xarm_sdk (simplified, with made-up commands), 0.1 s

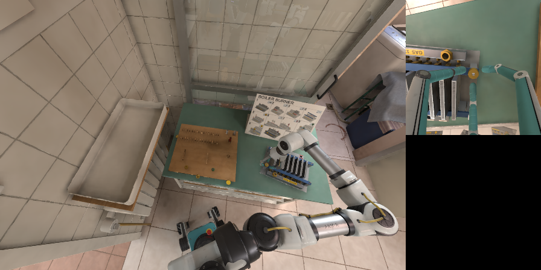R 310 -523 75, 0 0 -100, 95 32 0, 37, tips 0 -24 200, 23 14 201, -21 12 201. Base. Camera 156 -35 992, 47 -18 -86, -36 -93 0
arm.set_servo_cartesian([310.4, -523.3, 75.3, -179.8, 0.0, 108.6])
arm.set_gripper_position(182)
arm.move_thumb(0.0, -24.4, 200.0)
arm.move_index(23.0, 13.7, 200.7)
arm.move_middle(-21.3, 11.5, 200.6)
base.move(0.0, 0.0, 0.0)

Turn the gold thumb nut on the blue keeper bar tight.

arm.set_servo_cartesian([310.3, -523.1, 77.2, -179.8, -0.1, 127.5])
arm.set_gripper_position(183)
arm.move_thumb(0.0, -23.8, 200.0)
arm.move_index(21.0, 11.8, 199.7)
arm.move_middle(-21.9, 12.8, 199.5)
base.move(0.1, -0.2, 0.0)
